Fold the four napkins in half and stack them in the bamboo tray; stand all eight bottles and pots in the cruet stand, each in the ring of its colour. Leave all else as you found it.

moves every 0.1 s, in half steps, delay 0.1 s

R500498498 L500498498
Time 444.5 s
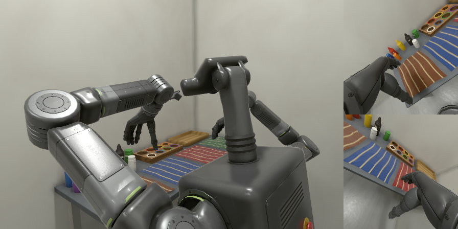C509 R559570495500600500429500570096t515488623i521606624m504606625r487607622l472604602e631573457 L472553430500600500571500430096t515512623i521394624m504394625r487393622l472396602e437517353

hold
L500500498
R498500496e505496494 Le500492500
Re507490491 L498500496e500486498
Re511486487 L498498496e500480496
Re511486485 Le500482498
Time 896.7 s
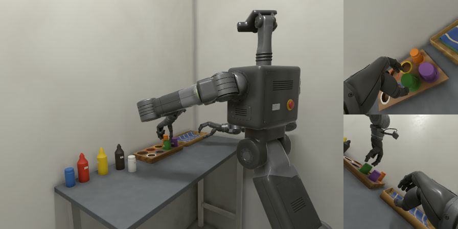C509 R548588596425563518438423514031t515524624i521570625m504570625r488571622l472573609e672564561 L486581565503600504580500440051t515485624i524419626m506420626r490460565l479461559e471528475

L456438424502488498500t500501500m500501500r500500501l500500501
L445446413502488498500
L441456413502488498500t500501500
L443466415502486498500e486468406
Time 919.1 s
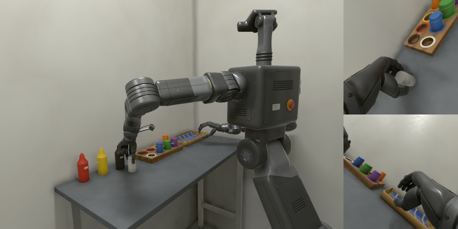C509 R548588595425563518438423514031t515524624i521570625m504570625r488571622l472573609e671564561 L444595502500600499546499411047t515485625i524422626m506422626r490460566l478461559e474510414

Li500506500m500505500
Lt500495500i500507500m500506500
Lt500495500i500507500m500506500
Lt500495500i500507500m500506500
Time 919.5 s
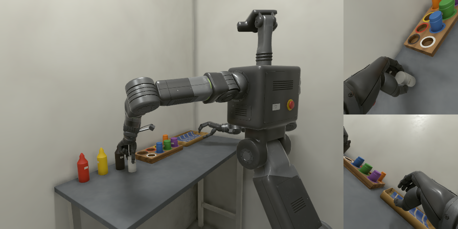C509 R548588595425563518438423514031t515524624i521570625m504570625r488571622l472573609e671564561 L444595502500600499546499411036t515480625i524429626m506429626r490460566l478461559e474510414

Lt500500499i500502499m500506500
Lt501497500i500504499m500501500
Lt501492499i499506499m500502499r500500499
Lt501486498i499507499m500503498r500500497l501500497
hold
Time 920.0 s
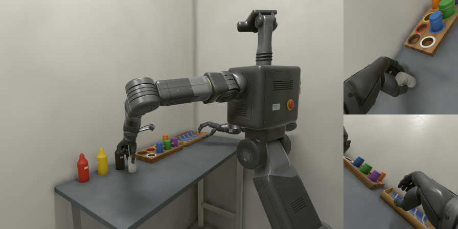C509 R548588595425563518438423514031t515524624i521570625m504570625r488571622l472573609e671564561 L444595502500600499546499411034t515480625i524431626m506432626r490460566l478461559e474510414

Li499507498r500500497
Li499508498r500500497l501500498
Lm500504499r500500497l501499498
hold
Lr500500497l500500498
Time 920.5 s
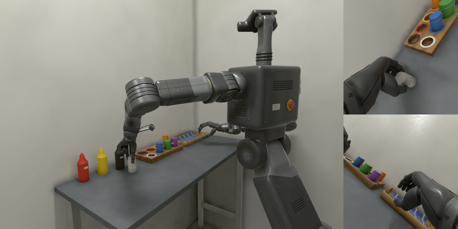C509 R548588595425563518438423514031t515524624i521570625m504570625r488571622l472573609e671564561 L444595502500600499546499411033t514480625i524431626m506432625r490460560l479460554e474510414

Ll500500498
Lr500499497l500500498
L502490500l500499498
L502478500
L504458504t502487497r499499499
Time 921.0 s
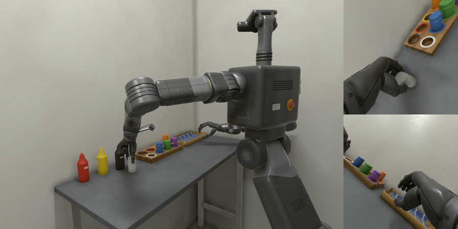C509 R548588595425564518438423514031t515524624i521570625m504570625r488571622l472573609e671564561 L444593502500600499546499411033t514480625i524431626m506432625r491459557l479459552e475509414

L507440509498498496500
L515434517497496494500r499499499l500499499
L520442524497496494500
L529456539498494496500
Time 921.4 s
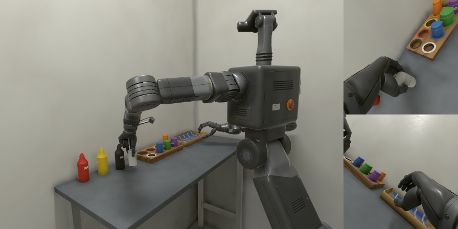C509 R548588595425563518438423513031t515524624i521570625m504570625r488571622l472573609e672564561 L445584504503600498547497412033t514479624i524431626m506432625r490458556l478459551e475507413

L534466549500494498500r500498499
L537472561500492500500
L539480564500492500500
L540486568500492500500e477518554
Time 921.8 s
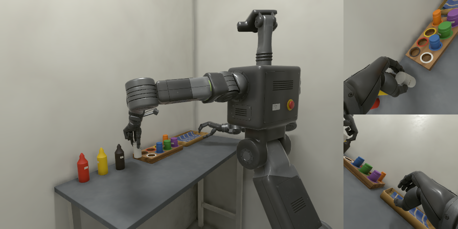C509 R548588595425564518438423514031t515524624i521570625m504570625r488571622l472573609e672564561 L452577515504600498552496414033t514479624i524431626m506432625r490457556l478458551e472511419

L540494570500492502500
L542496574500492502500
L545500578500492500500
L542500574500492500500
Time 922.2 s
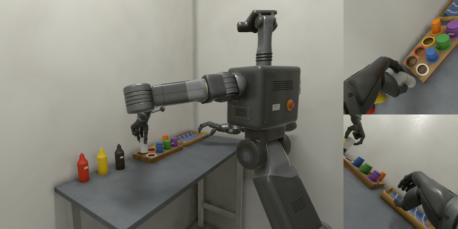C509 R548588595425563518438423514031t515524624i521570625m504570625r488571622l472573609e672564561 L459577527504600498556496417033t514479624i524431626m506432625r490457556l478458551e468515431

L533502563500492500500
L524506544500494500500
L514512523500496500500
L507520507
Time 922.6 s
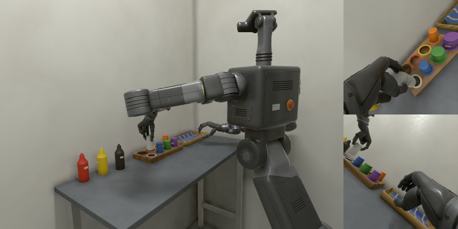C509 R548588596425564518438423514031t515524624i521570625m504570625r488571622l472573609e672564561 L465579539504600498560496420033t514479624i524431626m506432625r490457556l478458551e467519442

L502524498
L502522498
hold
hold
